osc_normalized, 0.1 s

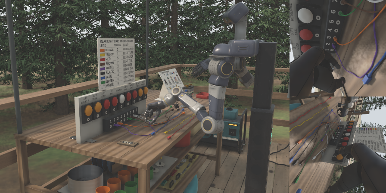R 400 -439 289, 71 0 -71, 0 100 0, 96, tips 15 -12 123, 21 106 124, 4 106 125, -13 107 122, -28 104 102. L 482 231 81, 13 62 -77, -99 11 -7, 12, tips 15 -28 124, 15 -66 125, 7 -44 74, -10 -40 66, -21 -39 59. Base. Camera -224 1652 556, 45 -87 -20, -89 -46 0

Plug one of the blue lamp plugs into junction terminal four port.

[0.000, 0.000, 0.000, 0.000, 0.000, 0.000, -1.00, 0.000, 0.000, 0.000, 0.000, 0.000, 0.000, 0.000, 0.000, 0.000, 0.000, 0.000, 0.000, 0.000, 0.000, 0.000, -0.051, -0.016, -0.004, -0.031, 0.027, 0.137, 0.75, 0.000, 0.000, 0.000, 0.000, 0.000, 0.000, 0.000, 0.000, 0.000, 0.000, 0.000, 0.000, 0.000, 0.000, 0.000, 0.000, 0.000, 0.000]
